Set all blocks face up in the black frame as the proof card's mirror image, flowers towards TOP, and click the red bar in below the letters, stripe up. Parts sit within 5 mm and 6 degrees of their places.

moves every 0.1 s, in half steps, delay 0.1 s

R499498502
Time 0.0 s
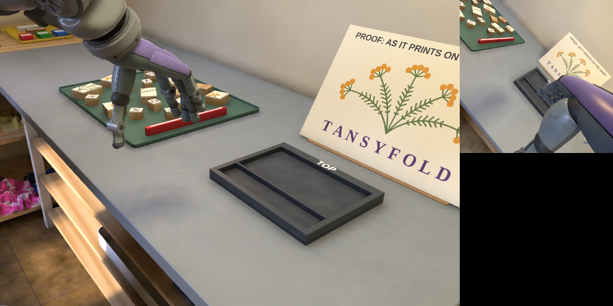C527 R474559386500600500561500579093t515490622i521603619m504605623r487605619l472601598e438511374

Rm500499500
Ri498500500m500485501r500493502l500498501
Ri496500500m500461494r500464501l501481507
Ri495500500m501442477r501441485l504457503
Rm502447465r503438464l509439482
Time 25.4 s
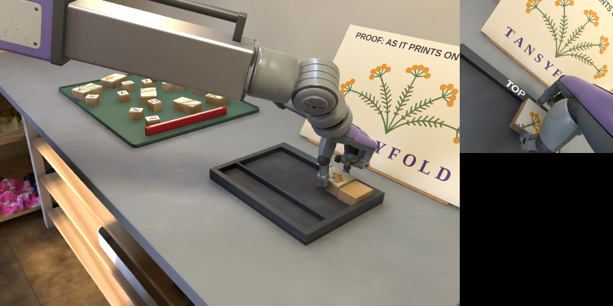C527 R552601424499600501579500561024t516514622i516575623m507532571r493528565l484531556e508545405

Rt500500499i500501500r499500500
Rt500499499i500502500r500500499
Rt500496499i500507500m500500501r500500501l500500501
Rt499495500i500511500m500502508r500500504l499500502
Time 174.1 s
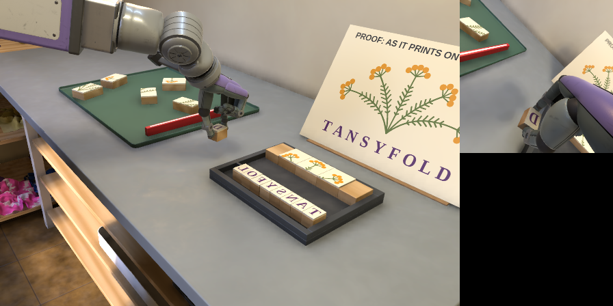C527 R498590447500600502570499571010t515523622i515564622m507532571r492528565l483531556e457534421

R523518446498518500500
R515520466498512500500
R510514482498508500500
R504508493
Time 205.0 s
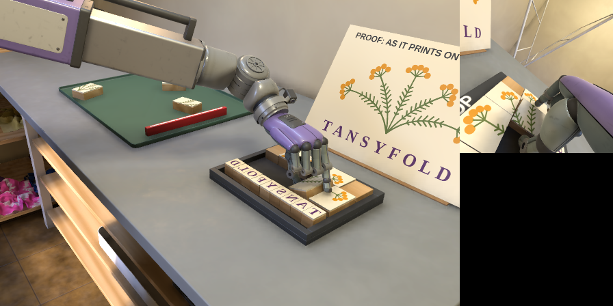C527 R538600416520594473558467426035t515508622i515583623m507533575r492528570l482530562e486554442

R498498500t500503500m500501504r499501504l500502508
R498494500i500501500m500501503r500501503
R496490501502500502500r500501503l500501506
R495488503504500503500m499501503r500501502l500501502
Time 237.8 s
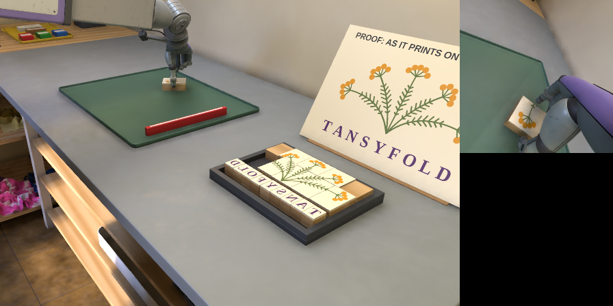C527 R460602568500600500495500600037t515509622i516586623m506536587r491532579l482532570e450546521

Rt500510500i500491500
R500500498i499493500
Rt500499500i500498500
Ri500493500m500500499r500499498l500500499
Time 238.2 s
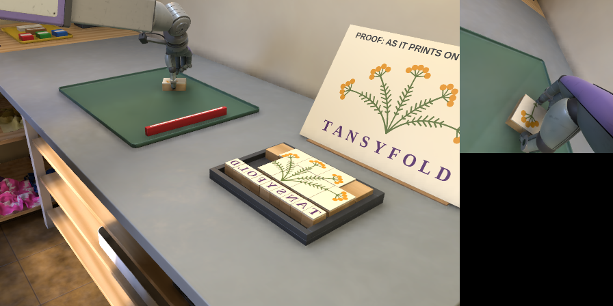C527 R460603568500600500495500600028t515515622i515580623m506536587r491532579l482532570e450547521

Rt500503499i501489500m500498496r500499496l501499497
Rt501508499i501487500l501499496
Rt501510499i501490500m500498496r501499496l502499496
R499494496t501514498i501486499m500498496r501499496l502500496
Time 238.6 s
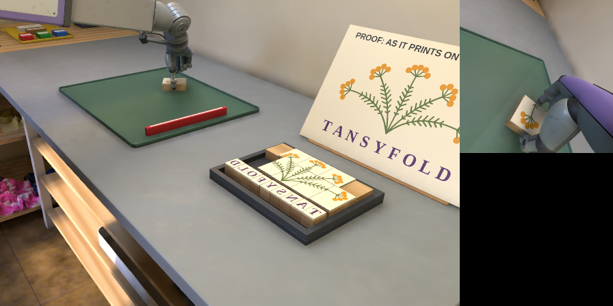C527 R460603568500600500495500600027t515513622i516576623m506534583r491531576l483531566e450547521

R499490496t500516497i501484498m500498496r500499496l501500496
R500480498t500513498i501486498m500499496r500499496l501499496
R500472498t500510499i500488499m501499496r500499496l500499496
R502464492500504500500t501511499i501487499m501499496r500499496l500500497
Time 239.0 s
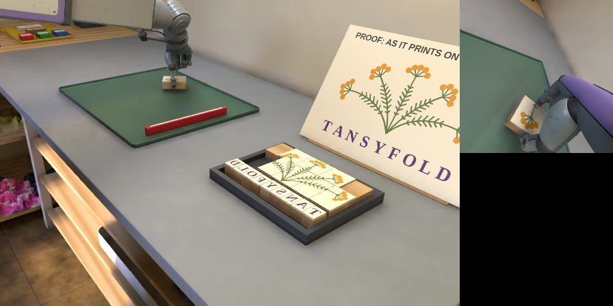C527 R460600568500600500495500600026t515514622i515576623m506532578r492529571l484530561e450544521

R506460481500508500500t501514498i501485499m500499496r500499496l500500498
R516462462500520500500t501514498m500499496r500499496l500500498
R524466444502532500500t500511498i501489499m500500497r500499496l500500498
R535472417502546500500t500508499i501491499m500501498r500500497l500501500
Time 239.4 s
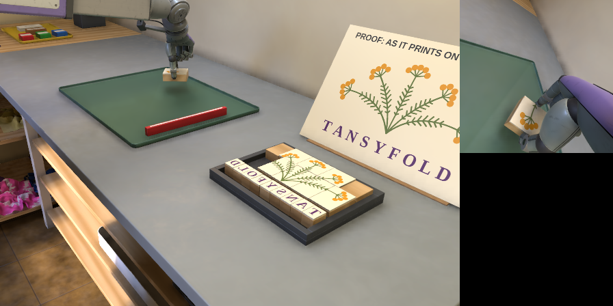C527 R463593561500600500509500600025t515513622i515575623m507531573r492528567l483530558e448538514

R543476397502558498500t500507499i501493499m500502500r500501498l500501502
R551484382502566498500t500505499i501493499m500502503r500501501l500500504
R551492378500570498500t500508499i501492500m500501505r500501503l500500505
R553498378500572498500t500513498i501487499m500500503r500501501
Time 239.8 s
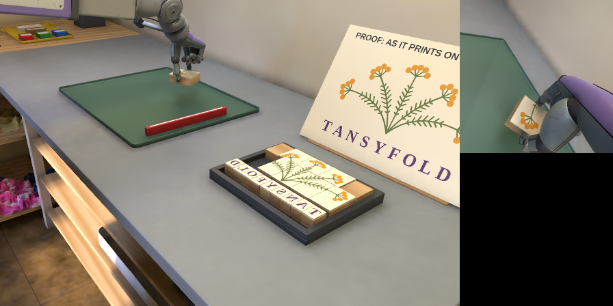C527 R473589538500600502551498586027t515513622i515576623m507533575r492529568l483531560e444535495

R554500374501572496500t500516497i501484498m500500499r500500497l501500500
R554498376501572496500t501512498i501486498m500499496l501500497
R554498376499572496500t501510499i501490499
R554498376498572498500t501512498i501488499m500500497r499500496
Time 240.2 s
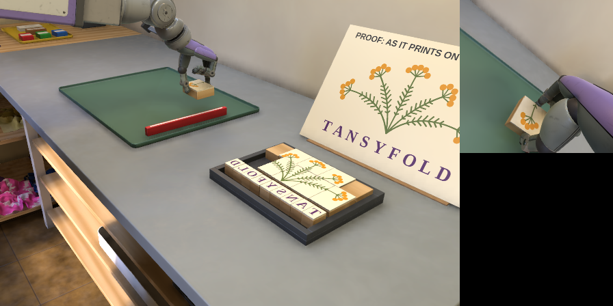C527 R485589513503600503587496549026t515513622i515576623m507532573r492529567l483531559e441535479

R556498375498574498500t501515498i502486499m500500497
R556498377497572495500t501516497i502485498l500500499
R556500377497572495500r500500497
R554500376496572497500t501513498m500500499
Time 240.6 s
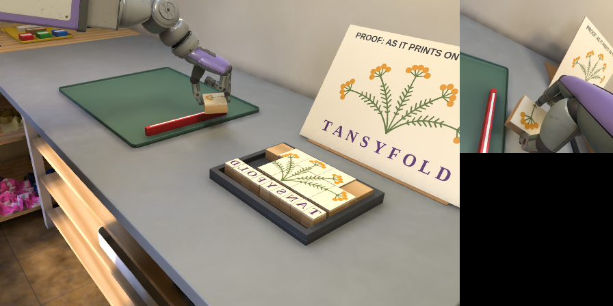C527 R496589487505600501600495500025t515514622i516576623m507532571r492529565l483531557e445535470

R554500376496572497500
R556500375496574497500
R555498379496572497500
R551498390495566497500
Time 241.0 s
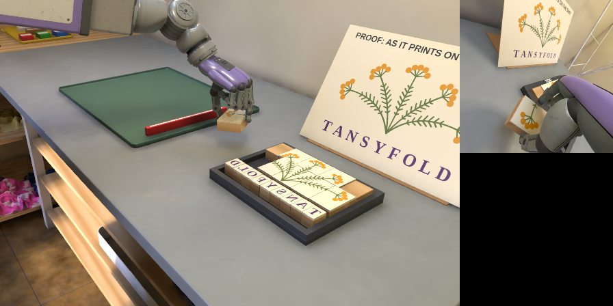C527 R507589462506600498587494451026t515514622i516576623m507532570r492529564l483531557e456536462

R544500405495558497500
R534506425496546499500
R523510446498532500500
R515514464498520500500
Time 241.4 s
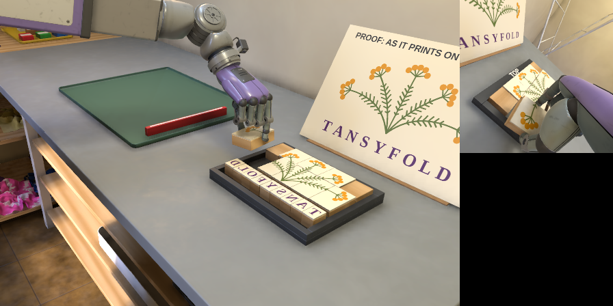C527 R515591446506600495565492425026t515514622i516576623m507532570r492529564l483531557e468537458

R511512478498512500500
R504508491498506500500
hold
hold
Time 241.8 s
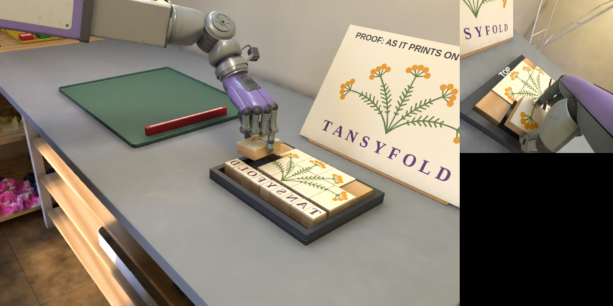C527 R516593443506600493561491421026t515514622i516576623m507532570r492529564l483531557e470539457

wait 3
R498500500
hold
R498498500
hold
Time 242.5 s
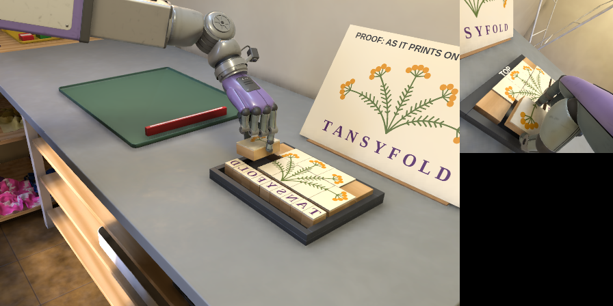C527 R516593443506600493561491421026t515514622i516576623m507532570r492529564l483531557e470540457

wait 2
R500502498
R503508496498502502500
R503510496
R502510498
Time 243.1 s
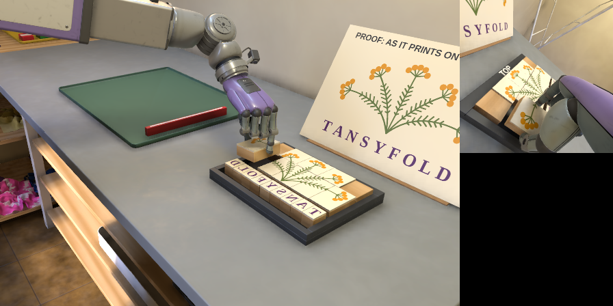C527 R516594443505600492561491421026t515514622i516576623m507532570r492529564l483531557e471541457

R500508498t501514498
R500508498
R502508498
R507506497
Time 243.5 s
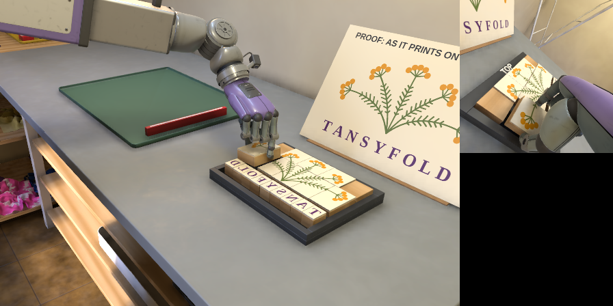C527 R517596442505600492561491421026t515513622i516576623m507532570r492529564l483531557e472543457

R509504498
R504504499498500500500
R500506500495500497500
R498508502493500494500
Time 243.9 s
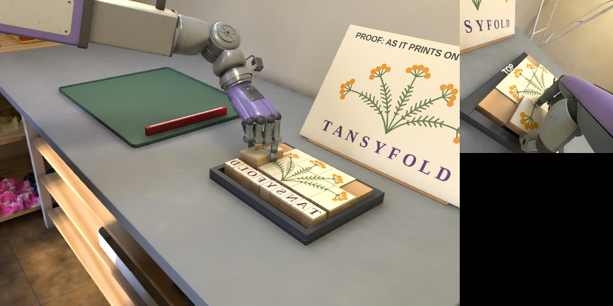C527 R518598442506599490560489421026t515513622i516575623m507532570r492529564l483531557e473544458

R496508501493500493500
R496504501493500494500
R496500499495500497500t501510498i500490499r500500499
R498500498496500497500t500503500i500497500r500500499
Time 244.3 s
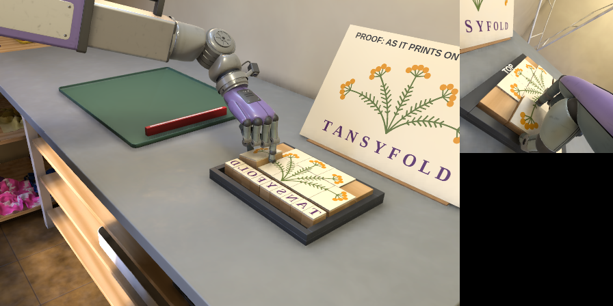C527 R518599443509599486560483422026t515513622i515576623m507532570r492529564l483531557e471547460

R501500496t500499500i500501500r499500500
Rr499500500
Rt499499500i500501500r500500499
Rt499499500r500500499
Rt499496500i500503500
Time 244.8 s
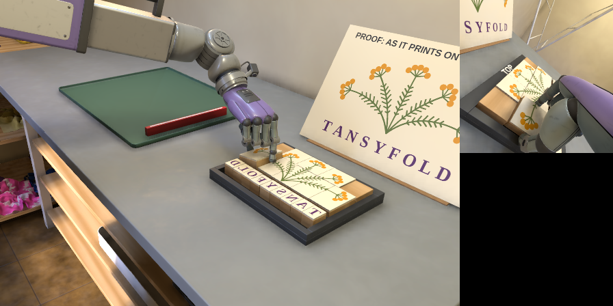C527 R518599442510598485560482422028t515512622i515577623m507532570r492529564l482531557e471547460

Rt500492500i500508500m500501506r500500503l500500502
Rt500490499i500510499m499501510r500501507l500500509
Rt500490499m499502511r500501506l500500507
Rt500491499m499503510l500501509
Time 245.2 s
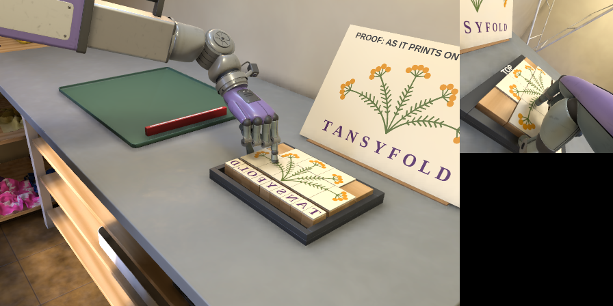C527 R518599442510598485560482422038t515507622i515586623m507533577r492529569l482530561e471547460

R498500502m500503507r499502507
R490490510500500500500t500500501i500501500m500502505l500501506
R481478525502500502500t500505501r499500504
R467468544504500503500t500506501r500500502l500501502
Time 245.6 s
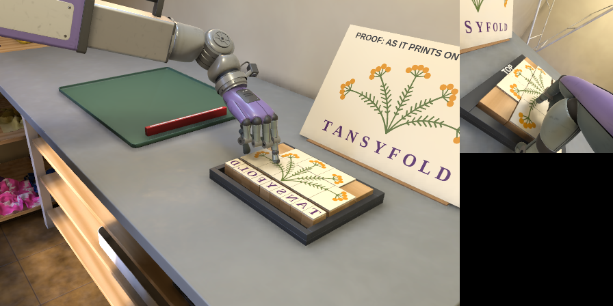C527 R516598444510598485560482422046t515501622i515588622m506536586r491531576l482531569e469546462

R453466562505500503500t500501500i500498500m500500501r500500501l501501502
R439478581507500504500t500502500i500494501
R429492596507500506500t500504500i500491501
R424498605509500508500t500508500i499490501
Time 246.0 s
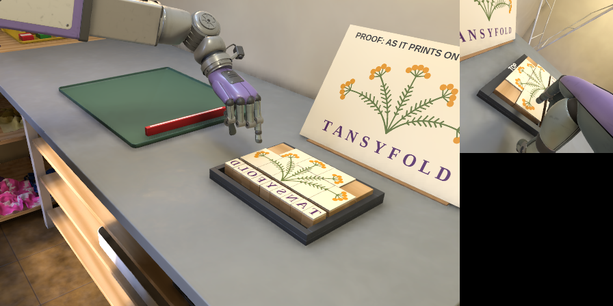C527 R506593458508599489560487421041t515505622i515585623m506536587r491531578l482532570e459540474

R424498603509500508500t500510500i499489500
R422498604509500506500t500509500i500493500
R424500601509500506500t500507500i500496500
R430500592509500506500t500506500i500495500
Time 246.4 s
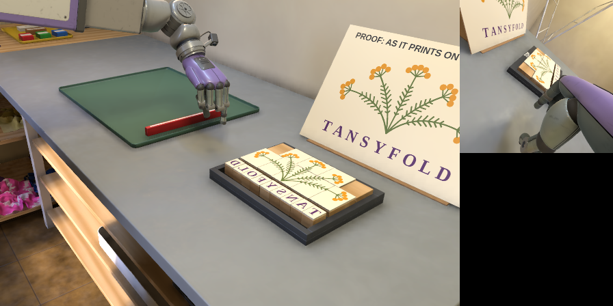C527 R490592481504600494561493421025t515515622i515574623m506536587r491531578l482532571e447539490

R441502578509500506500t500507500i500494500
R455510560507500506500t500507500
R467516542t500508500i500497500
R480518527503500505500t500505500
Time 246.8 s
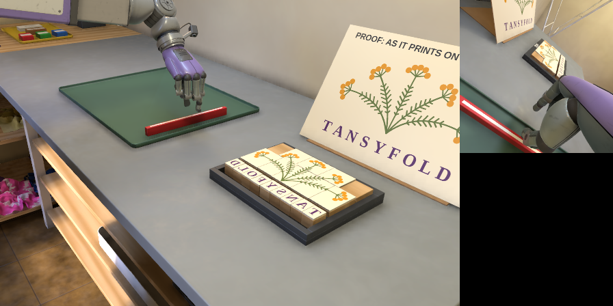C527 R478594496501600499561498421014t515523622i515568623m506536587r491531578l482532571e440539499

R489514516t500501499i500498500
Rt501505498i501493499m500500498r500500498l500500499
R498500500t500502500i500499500m500501500r500500499l500501500
Ri500502500m500501500
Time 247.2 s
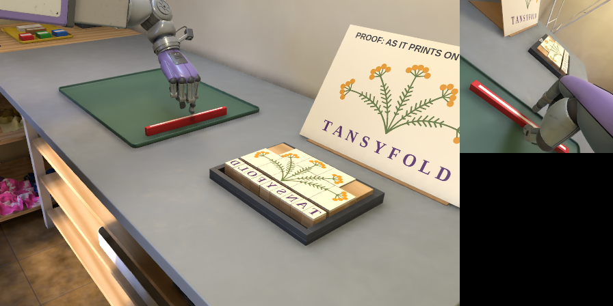C527 R476596499500600500561500421007t515528621i516564622m506536586r491531578l482532570e439540501

Rm500500501
hold
Rl501500501
hold
hold
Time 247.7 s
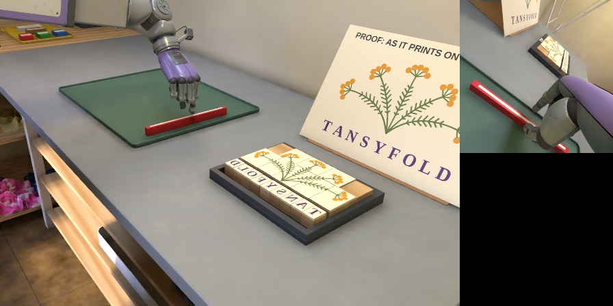C527 R476596499500600500561500421009t515528622i515567623m506536587r491531578l482532570e439540501

R502510498
R502520498
R502524498
R500524498t500503500i500497500
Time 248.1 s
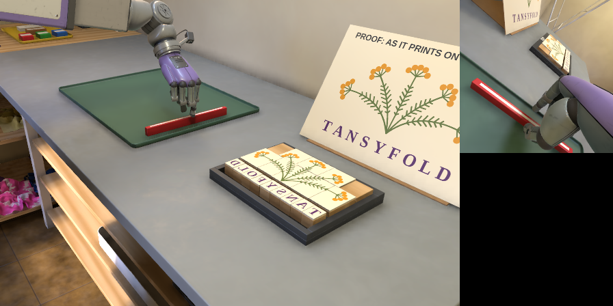C527 R476600499500600500561500421009t515528622i515567623m506536587r492531578l482532571e440543501

R500520498t500506500i501494499
R500512498
R500504498t500505500
Rt500505499i500501500
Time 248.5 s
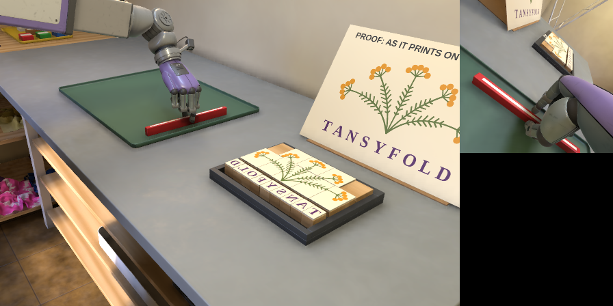C527 R477603499500600500561500421000t515534622i516561622m506536587r492531578l482532571e440546501

Rt500504500i499503501
Rt500504500
Rt500499500
Ri500498500
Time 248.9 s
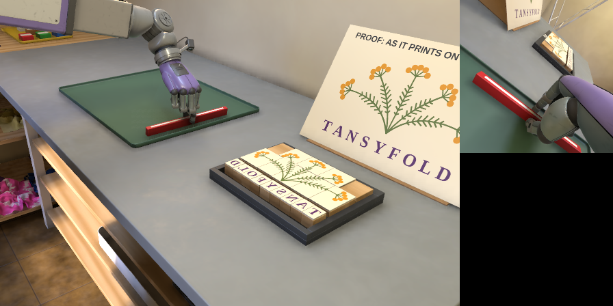C527 R476603499500600500561500421000t515537622i515565623m506536587r492531578l482532571e440546501

Ri501496499
Ri501495499
hold
Ri499503501
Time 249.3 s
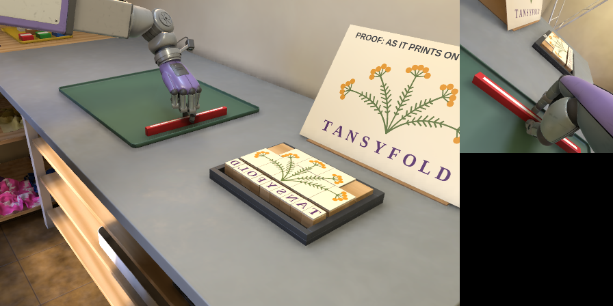C527 R476603499500600500561500421000t515535622i516560622m506536587r492531578l482532571e440546501

Rt500502499i499507501
R498498498t501507498i500501500m500499498r500499498l501500499
Rt501512496i501493498m500498496r500499496l501499496
Rt500500501i500499500m500500501r499500500l500500501
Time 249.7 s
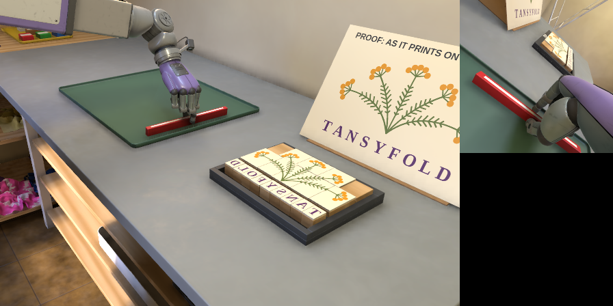C527 R476603499500600500561500421000t516539621i516563622m506536585r492531577l482532569e440546501

Rt499498500i499503500m500501501r500500501l500500502
Rt500503499i500498500m500501500r500500501l500500501
Rt501510496i501491498m500498496r500499496l502500497
Rt501511496i502489498m500498496
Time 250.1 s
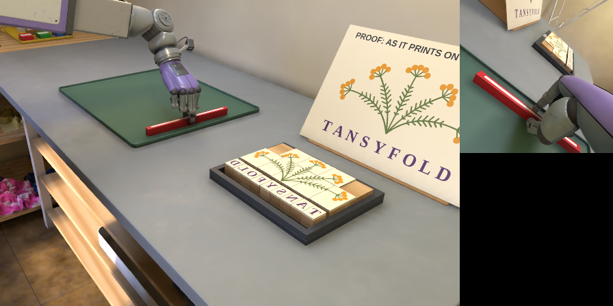C527 R476603499500600500561500421000t515539621i516563622m506536585r491531577l482532569e440546501

Rt501511497i502490498m500498496r500499496l502500496
Rt501511496m500498496r500499496l502499496
Rt501512496i501490498m500498496r500499496
Rm500499496r500499496l501499496
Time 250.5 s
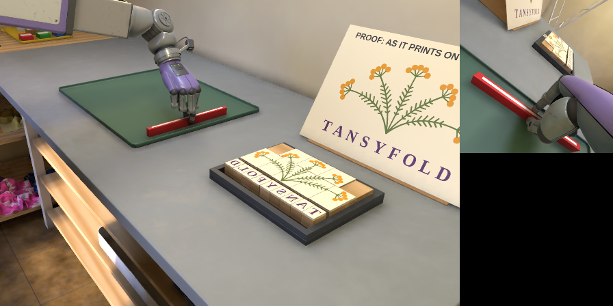C527 R476603499500600500561500421000t516539621i516562622m506534581r492529572l483531564e440546501

Rm500499496r500499496l501499496
Rt501513495m501499496r500499496
R500496498m501499496r500499496l501500497
R500492498m500499496r500499496
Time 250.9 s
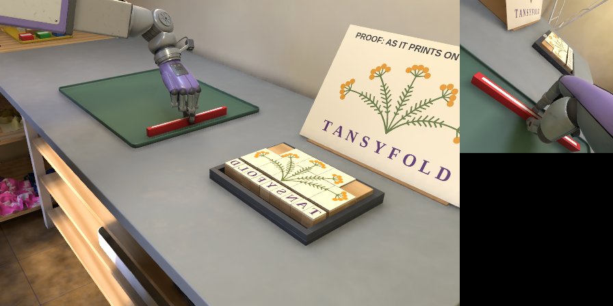C527 R476603499500600500561500421000t515539621i516561622m507533577r492528569l484530559e440546501

R500482498m500499496r500500496l500501499
R500472498m500499496l500501499
R504462493500498498500
R507460485500494498500t502513495m500500497r500500497
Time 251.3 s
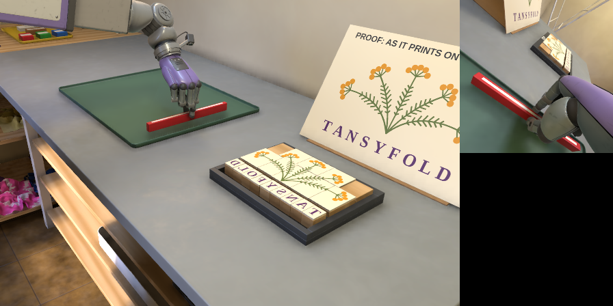C527 R477598499500600500561500421000t515540621i516561622m507532573r492528566l483531557e440542501

R518464471500486500500
R530468453500476500500
R543472431500464500500
R552476415500454500500
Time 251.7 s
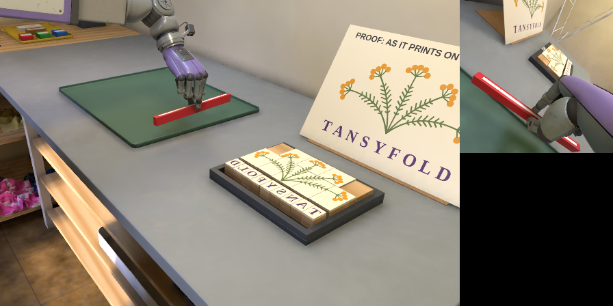C527 R483591490500600500573500432000t515540621i516561622m507532571r492528565l483531557e441536490

R559484402500448500500
R558492395500444498500
R554498393500442498500
R552498394500444498500
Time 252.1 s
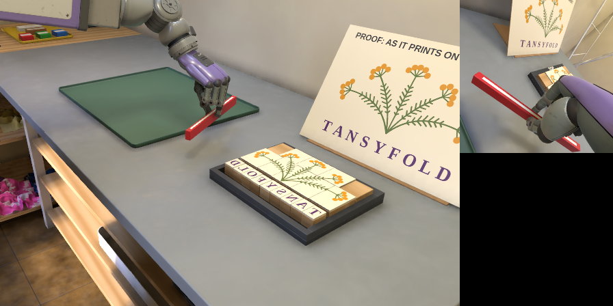C527 R494590469499600500594501466000t515540621i516561622m507532571r492528565l483531557e446534463

R551498392500444498500
R547500389500444498500
R543500388500444498500
R542498386500444498500
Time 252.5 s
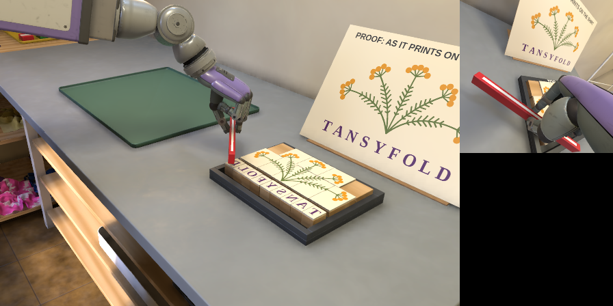C527 R504590447499600500600501506000t515540622i516561622m507532571r492528565l483531557e453534436

R539498388500446498500
R535498391500446498500
R531498398500448498500
R524498411500454498500
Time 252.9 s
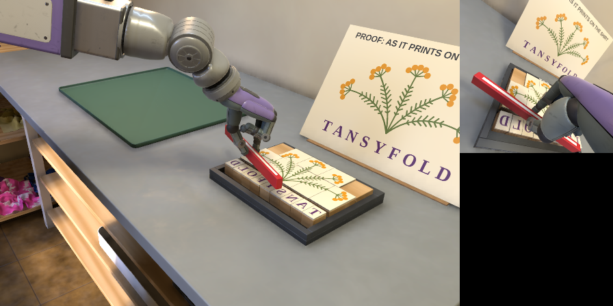C527 R512590425500600500590500543000t515540622i516561622m507532571r492528565l483531557e464534410

R516506432500466500500
R510514449498474500500
R506518469498484500500
R504514482500492500500
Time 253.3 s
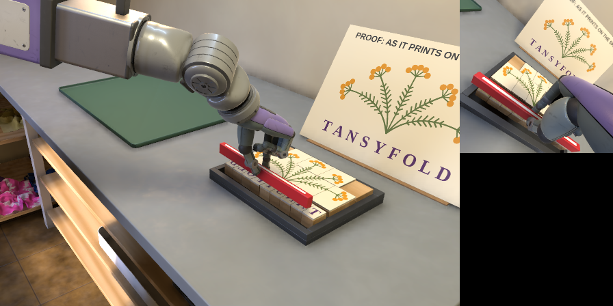C527 R515592413500600500580500560000t515540622i516561622m507532571r492528565l483531557e470537397

R500508492500496500500
hold
hold
hold
R500498500
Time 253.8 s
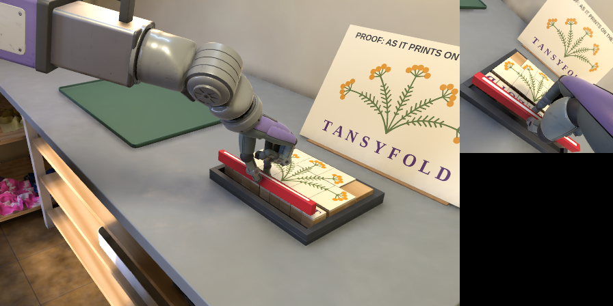C527 R515593412500600500579500561000t515540622i516561622m507532571r492528565l483531557e471538396

hold
R500498502
hold
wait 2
R495508497504504489500
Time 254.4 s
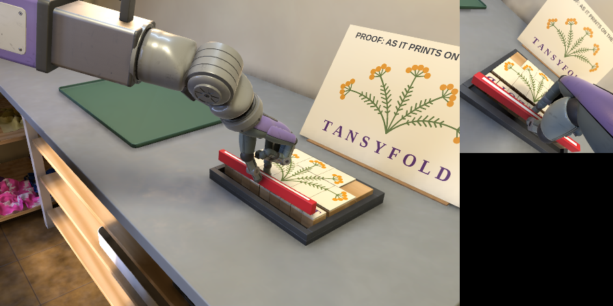C527 R515593412500600500579500561000t515540622i516561622m507532571r492528565l483531557e471538396

R489516496506508479500
R489518496508506479500
R494514499508502483500
R498510500507500487500
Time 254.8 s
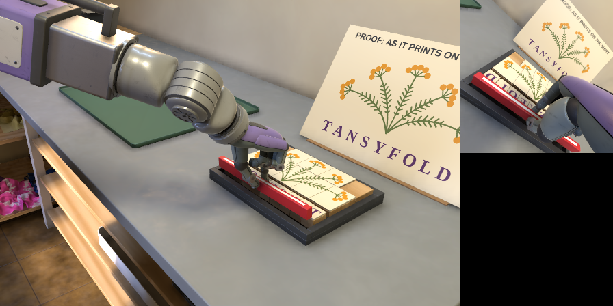C527 R514597412514599505580486558000t515540622i516561622m507532571r492528565l483531557e463544395

R498506500506500489500
R498506500509498487500
R496506499507498487500
R494506501504500489500t502514494i501492498m500500499r500501498
